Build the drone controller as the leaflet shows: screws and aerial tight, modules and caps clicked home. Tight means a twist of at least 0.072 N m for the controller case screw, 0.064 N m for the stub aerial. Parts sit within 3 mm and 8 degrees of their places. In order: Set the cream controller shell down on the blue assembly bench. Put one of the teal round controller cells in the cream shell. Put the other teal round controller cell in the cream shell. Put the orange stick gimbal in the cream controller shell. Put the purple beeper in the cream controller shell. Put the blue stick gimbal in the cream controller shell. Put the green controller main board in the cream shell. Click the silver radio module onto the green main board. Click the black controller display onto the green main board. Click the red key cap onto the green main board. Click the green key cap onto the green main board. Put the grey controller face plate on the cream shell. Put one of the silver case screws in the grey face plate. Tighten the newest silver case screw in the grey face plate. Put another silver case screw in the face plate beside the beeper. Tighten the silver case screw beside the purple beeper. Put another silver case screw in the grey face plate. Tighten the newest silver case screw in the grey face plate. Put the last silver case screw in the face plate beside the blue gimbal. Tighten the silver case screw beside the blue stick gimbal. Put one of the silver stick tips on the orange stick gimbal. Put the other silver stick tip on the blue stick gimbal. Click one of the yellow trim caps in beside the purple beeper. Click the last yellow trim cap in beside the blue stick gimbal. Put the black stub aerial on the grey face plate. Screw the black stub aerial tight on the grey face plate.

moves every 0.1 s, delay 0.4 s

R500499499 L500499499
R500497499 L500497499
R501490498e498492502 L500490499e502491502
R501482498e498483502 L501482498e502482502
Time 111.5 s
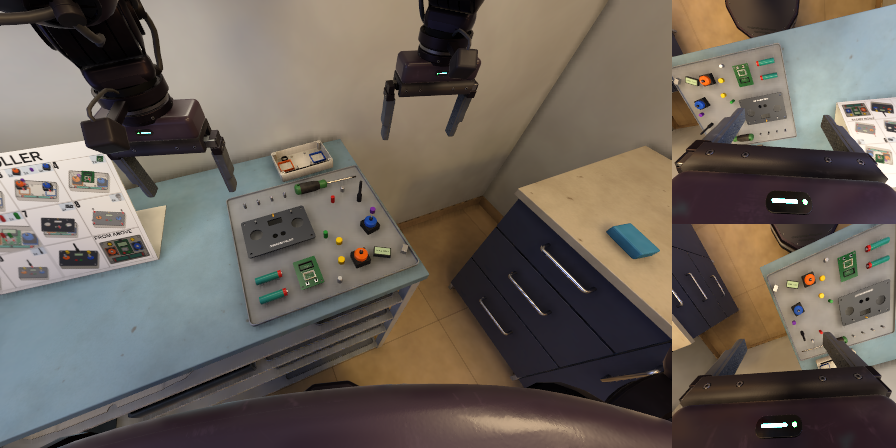C553 R534573356500600500400500491110e573498290 L442575322500600500400500491110e398496260 E495553

R500478498e497480502 L501478498e501479503
R500480498e497481503 L500480498e501481503
R500485499e498485503 L500485499e501484504
hold
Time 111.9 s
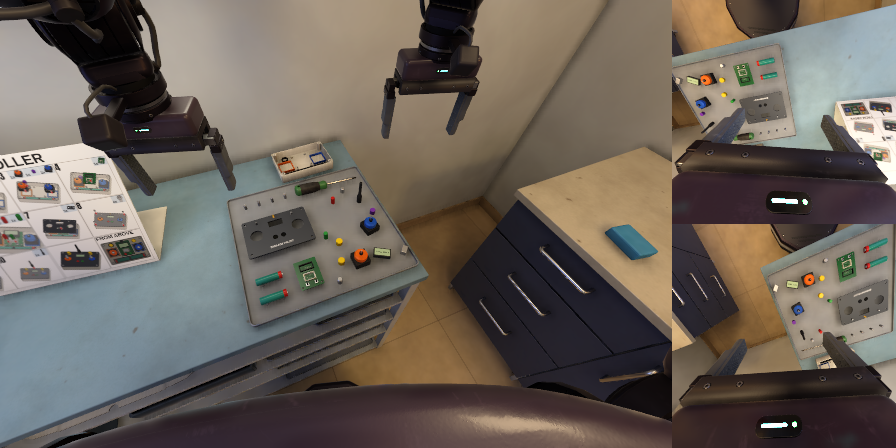C553 R534572355500600500400500491110e573499290 L441574322500600500400500491110e398497260 E495553

hold
hold
hold
hold
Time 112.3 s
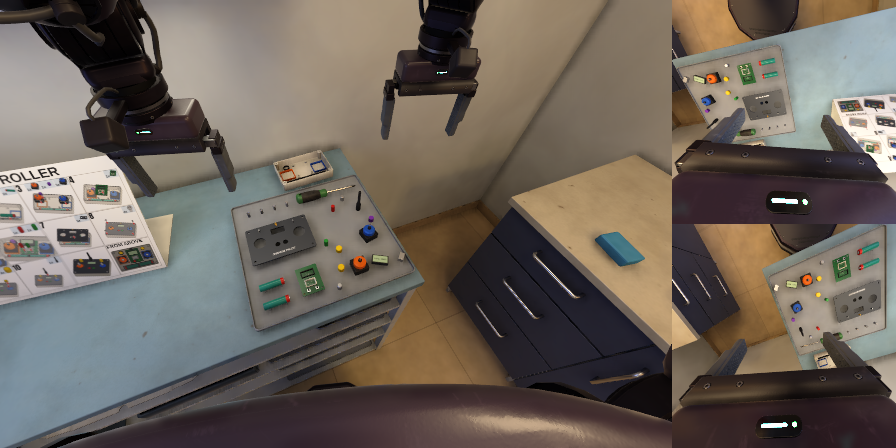C553 R534573356500600500400500491110e573499290 L442575322500600500400500491110e398497260 E495553

R508504497500494500460 L496506492500502500500
R516511497500487500460 L490515485500504500500
R528520496500478500460 L482527476501506500500
R538527495500469500500 L476537468501508500500e470520483
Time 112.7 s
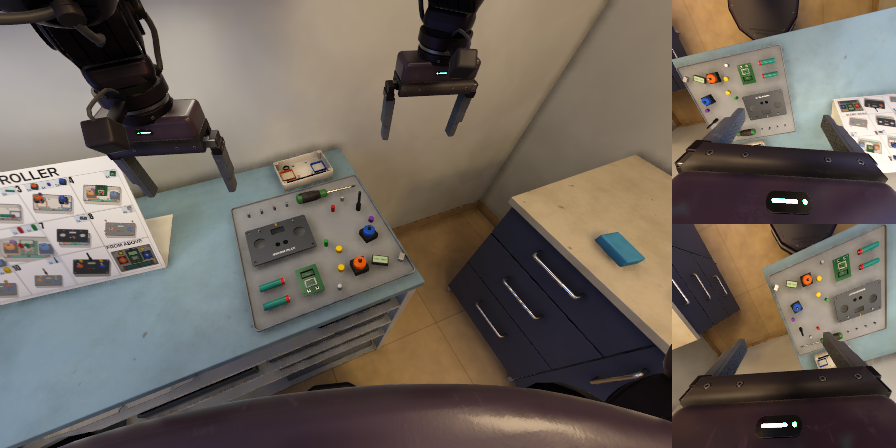C553 R534573355500600500400500491110e573498290 L442575322500600500400500491110e398496260 E495553

R543531494501465500460 L474541464500509500500e467527482
R545532494501463500460e530516495 L474541464500509500500e466537484
R545533494500463500460e532525498 L476538467500508500500e471538483
R545534495500463500460e531528498 L480532473500507500500e477535484
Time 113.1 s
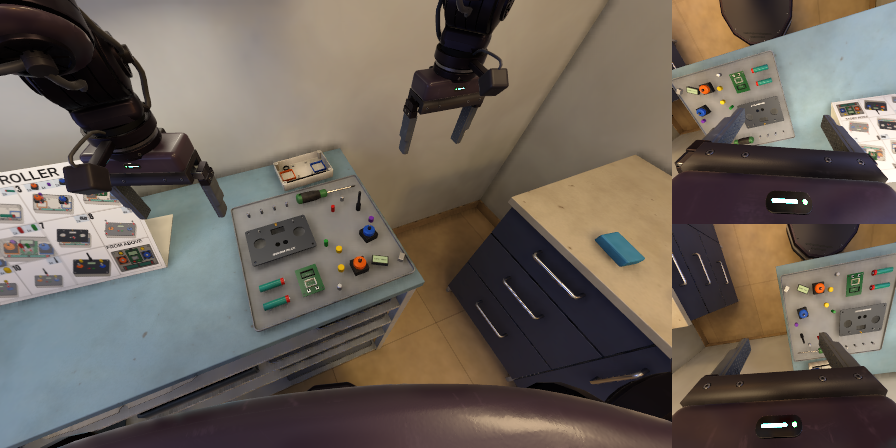C553 R543580355500600500406500465092e579500289 L435584314500600500400500498110e391501256 E495553

R546533495500463500463e529529497 L486522481500505501500e484529490
R545532494500464499500e527531496 L491513487499503501500e491519495
R539528494500468499500e521526496 L496505493
R532522496500473500500e516521496
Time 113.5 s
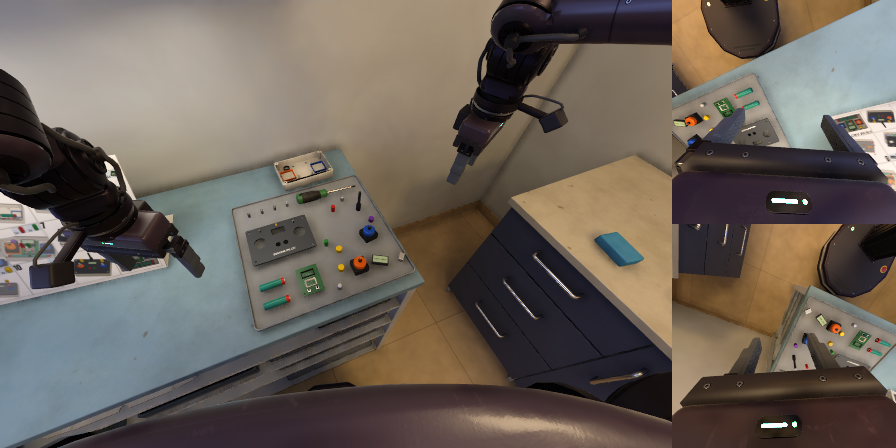C553 R563595353499600500440500420059e593507286 L425602300501600501401501511110e376516248 E495553

R522515497501481500500e510515498
R512509497501489499500e505509499
R505503498500495499500
hold
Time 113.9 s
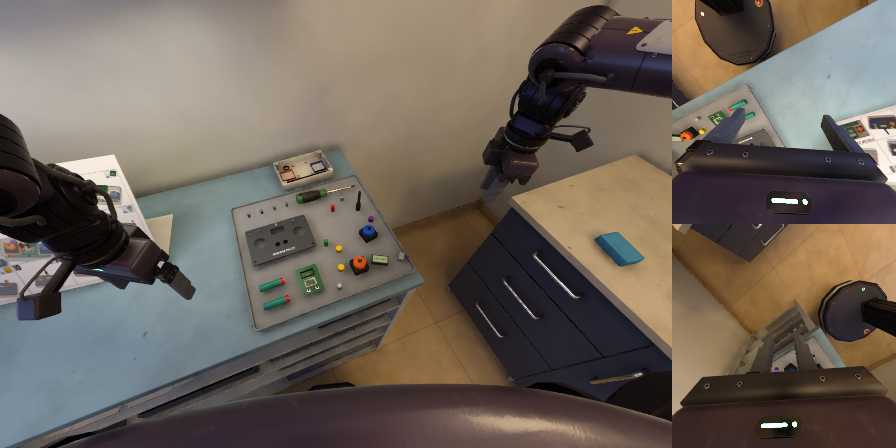C553 R581608351500600500487500401029e605519283 L421607296500600500401500515110e371526243 E495553

hold
hold
hold
hold
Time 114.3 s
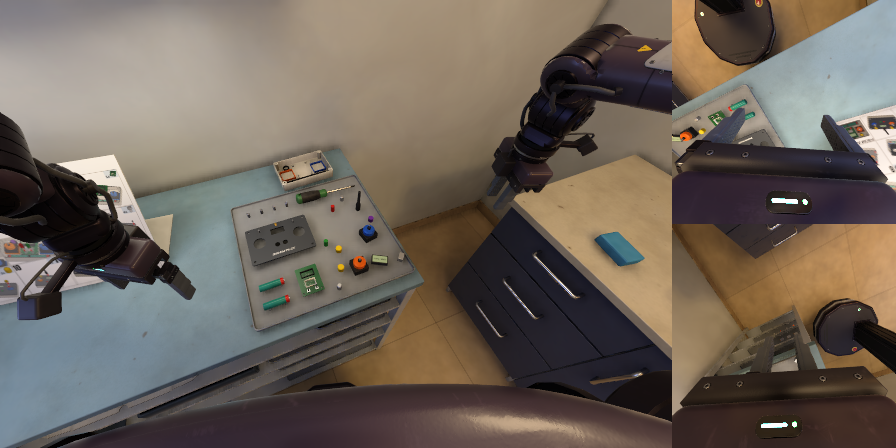C553 R586612350500600500502500400029e609524282 L421607296500600500401500515110e371525243 E495553

L500499498
R500498498
hold
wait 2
B500499504
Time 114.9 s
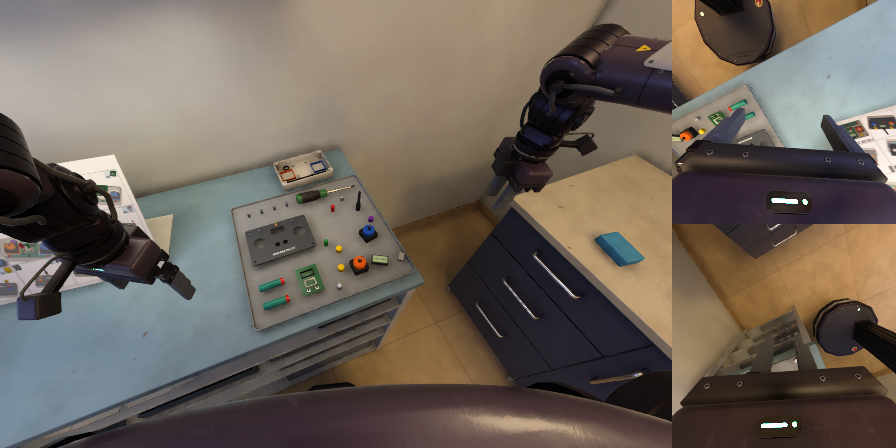C553 R586612350500600500502500400029e609524282 L421607296500600500401500515110e371525243 E495553

B501497516
B502493532
R499499499 B503490546
B504487557
B504486564
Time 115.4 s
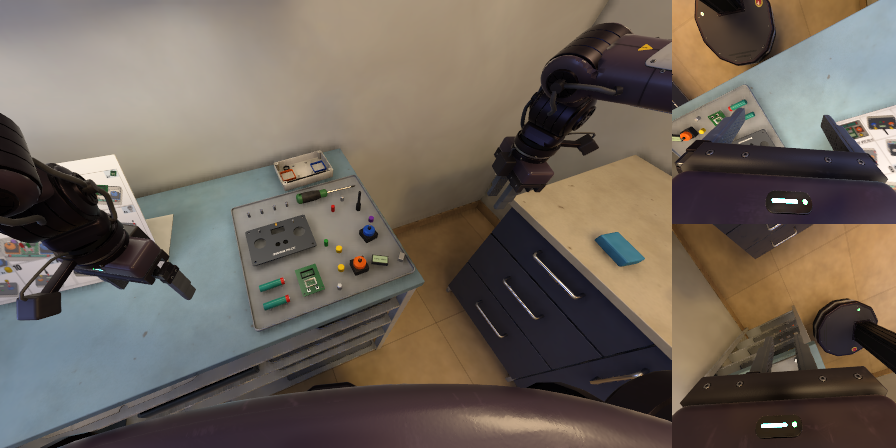C553 R586612350500600500502500400029e609524282 L421607296500600500401500515110e371525243 E495553

L500499498 B504486567
B504486564
B504487557
B503490547
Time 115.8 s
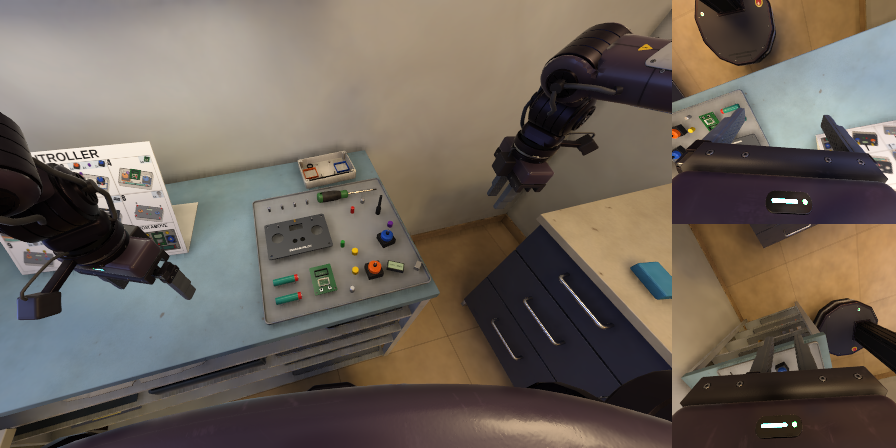C553 R586612350500600500502500400029e609524282 L421607296500600500401500515110e371525244 E495553

B502493533
B501497517
B501498509
B500497516
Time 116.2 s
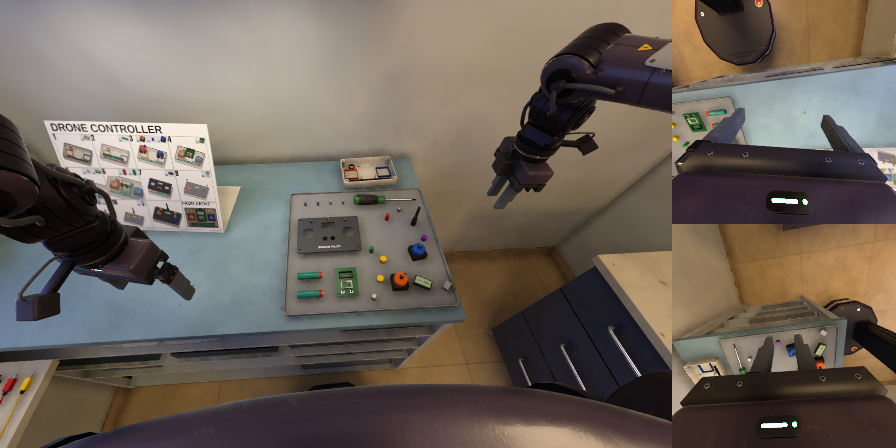C553 R586612350500600500502500400029e609524282 L421607295500600500401500515110e371525243 E495553

B499493532
B498489547
B498487558
B498486565
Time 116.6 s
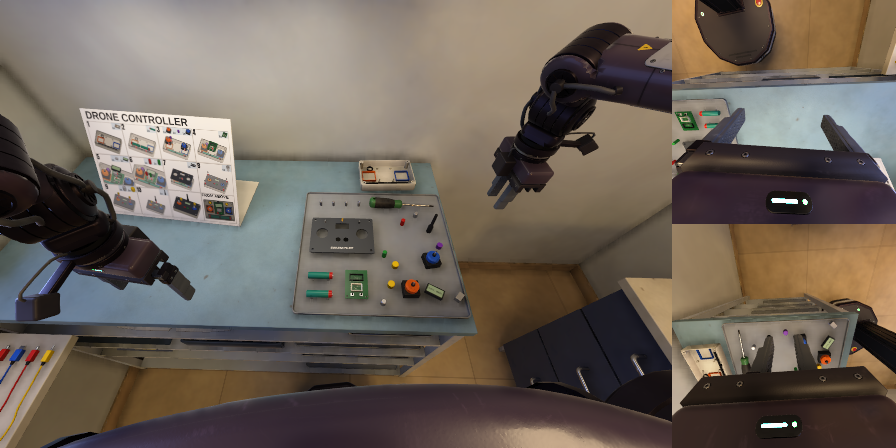C553 R586612350500600500502500400029e609524282 L421607295500600500401500515110e371525243 E495553

B499485567
B499485564
B499487557
B499490547
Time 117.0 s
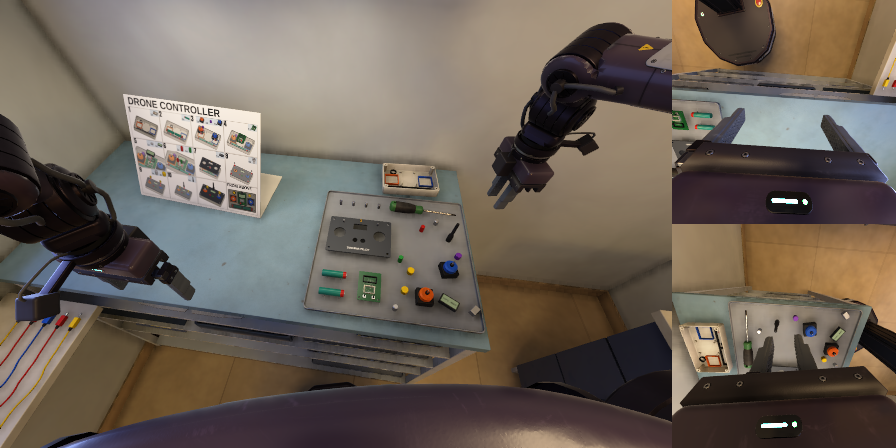C553 R586612350500600500502500400029e609524282 L421607295500600500401500515110e371525243 E495553

B499493534
B499496518
hold
hold
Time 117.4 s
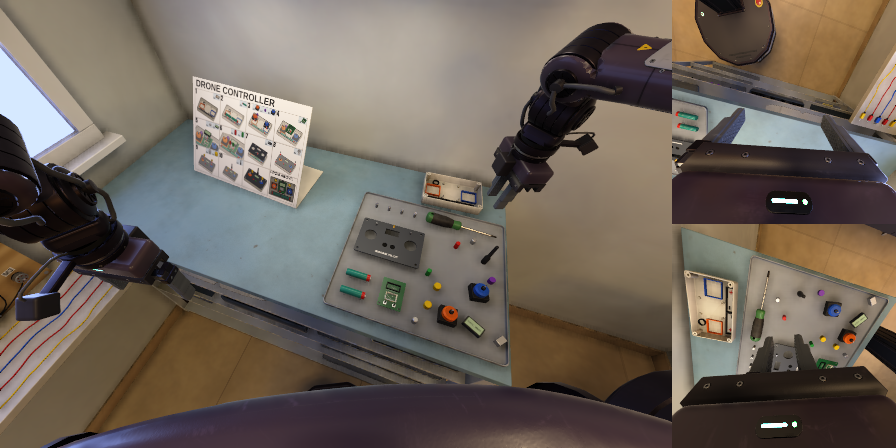C553 R586612350500600500502500400029e609524282 L421607295500600500401500515110e371525243 E495553

hold
hold
hold
R502491504500502500500
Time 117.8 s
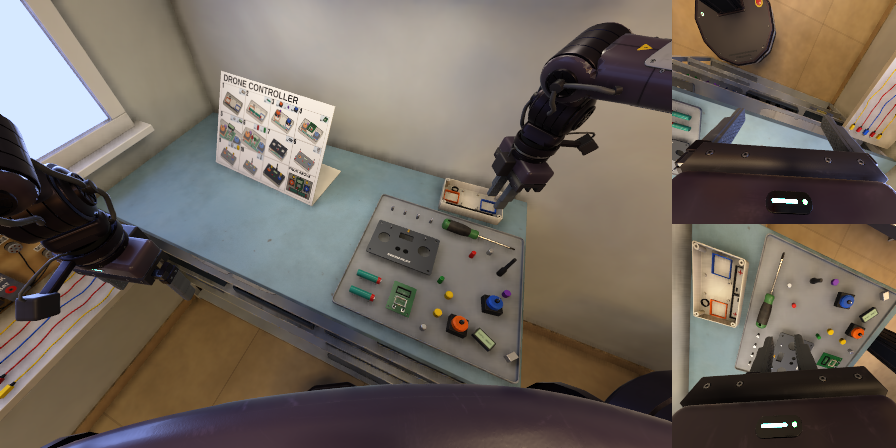C553 R586612350500600500502500400029e609524282 L421607295500600500401500515110e371525243 E495553

R506485513500506500497
R513492531500513500500
R519505546500519500500
R519523548501519500500
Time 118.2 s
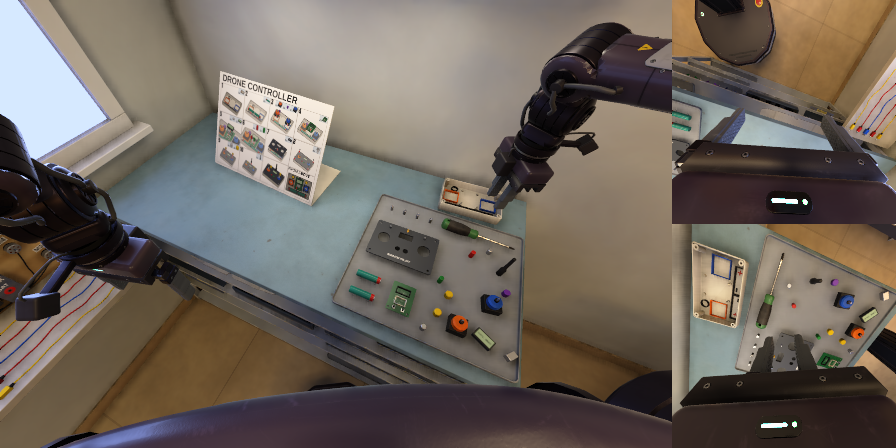C553 R586612350500600500502500400029e609524282 L421607295500600500401500515110e371525243 E495553

R517539541501516499500
R513551528501512499500e474543532
R508557517501508500500e480549524
R505555508501504500500e484547518
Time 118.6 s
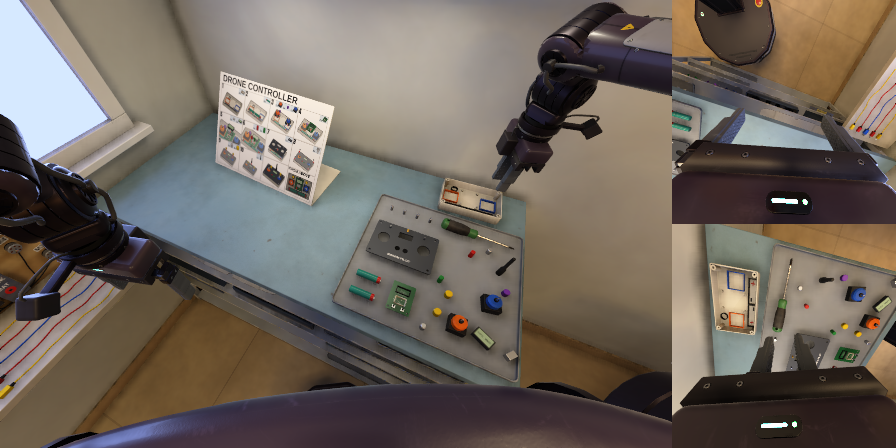C553 R592609364500600499483499401029e601524292 L421607296500600500401500515110e371525244 E495553

R503548503501502500500
R502534500
R500520499
R499508499
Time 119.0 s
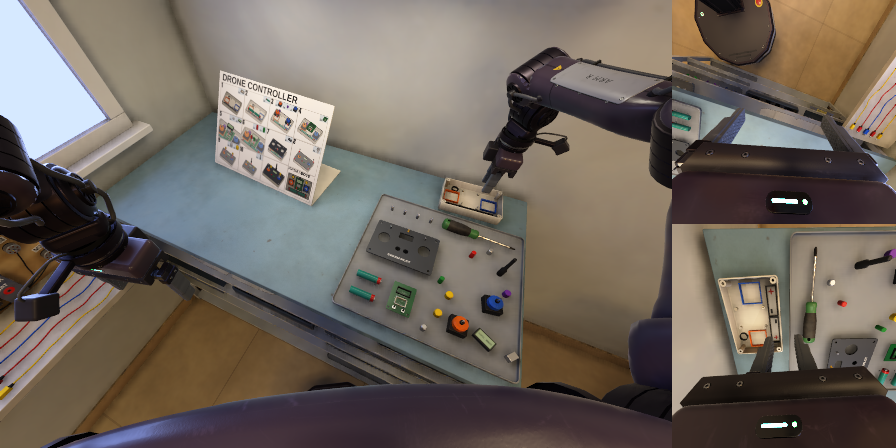C553 R597630377500600499464499407027e589540305 L421607295500600500401500515110e371525242 E495553

hold
hold
R500499497
hold
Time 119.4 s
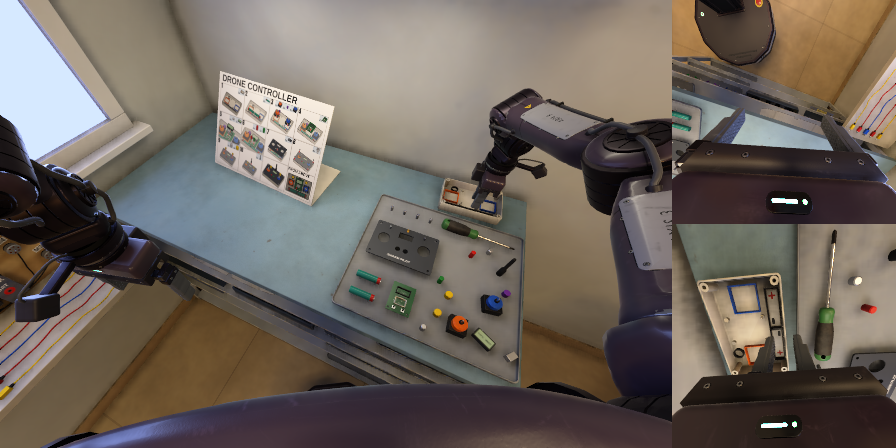C553 R598647379500600500463500407026e585553308 L421607295500600500401500515110e371525243 E495553

R500500498
R500506498
R500513497
R500517496
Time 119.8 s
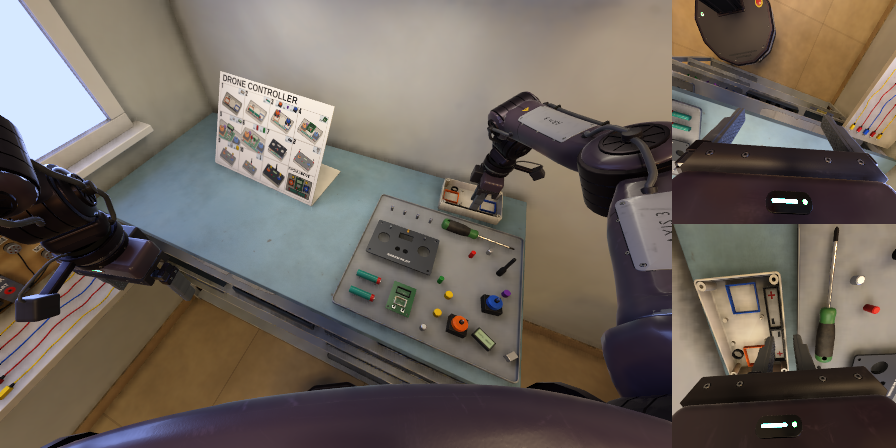C553 R598647379500600500463500407026e585553308 L421607295500600500401500515110e371525243 E495553

R500517497
R500514498
R500510498
R500504497
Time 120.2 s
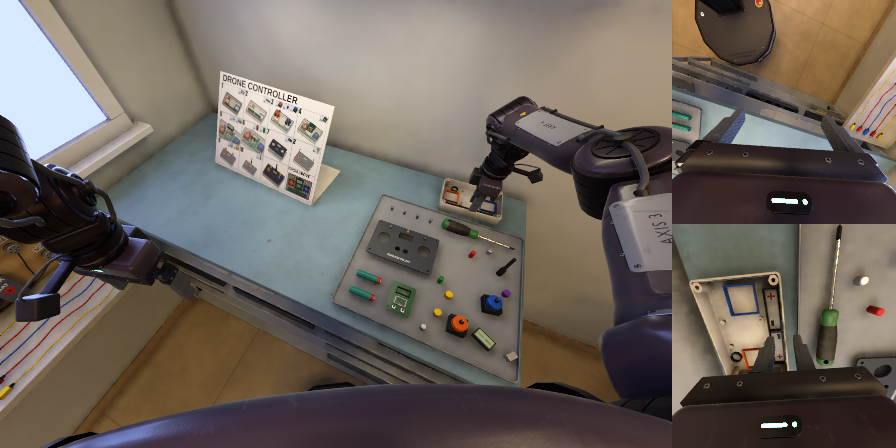C553 R598651379500600500463500407026e584555308 L421607295500600500401500515110e371525243 E495553

hold
hold
R499499498501500500474
hold
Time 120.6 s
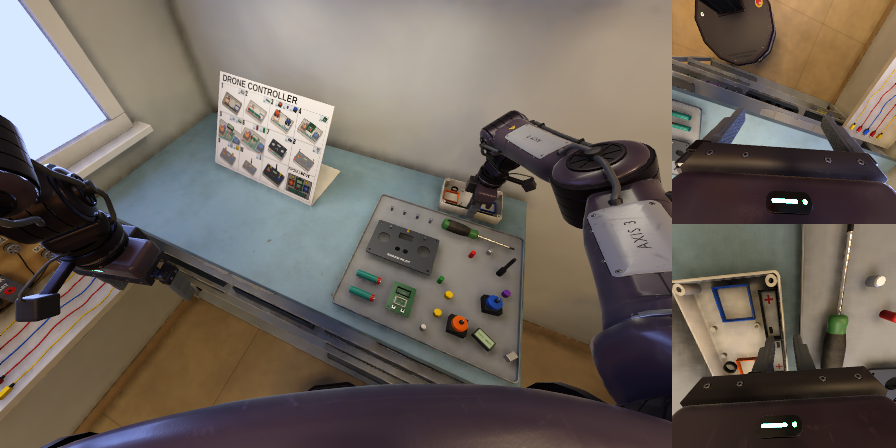C553 R598657379500600500463500407026e581560309 L421607295500600500401500515110e371525243 E495553

hold
R500499497
hold
hold
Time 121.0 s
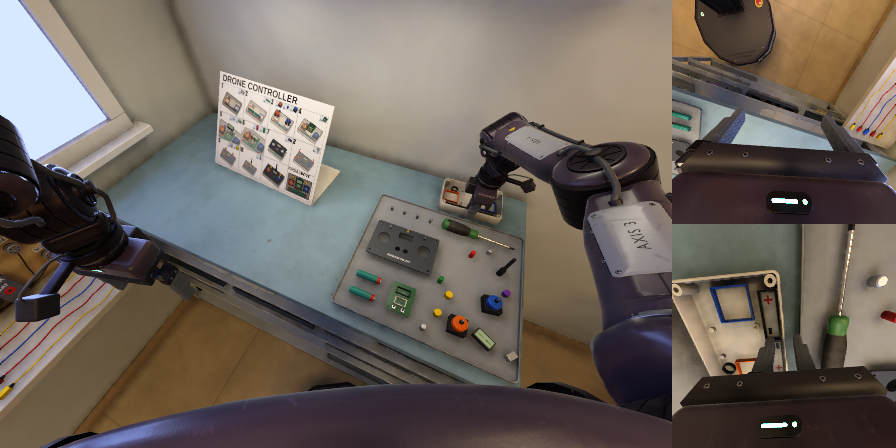C553 R598658379500600500463500407026e582560309 L421607295500600500401500515110e371525243 E495553

hold
hold
hold
hold
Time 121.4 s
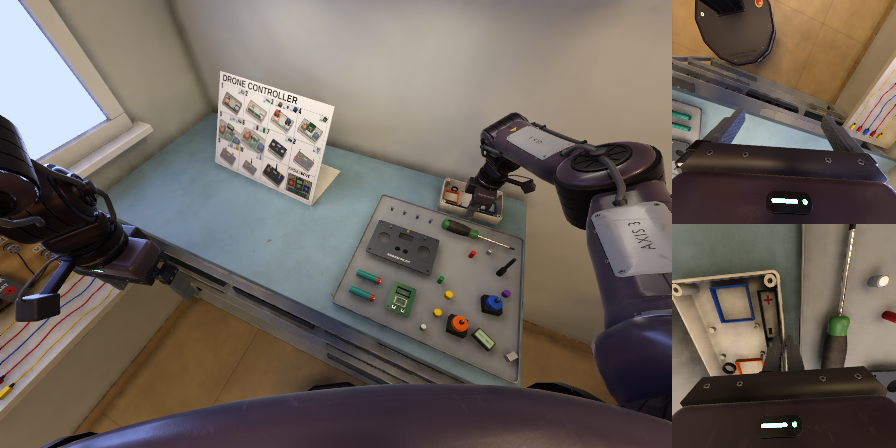C553 R598658379500600501463500407003e582560308 L421607295500600500401500515110e371525243 E495553

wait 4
R499490497
R499481497
R500475497
R498473496
R490475496
R480481493
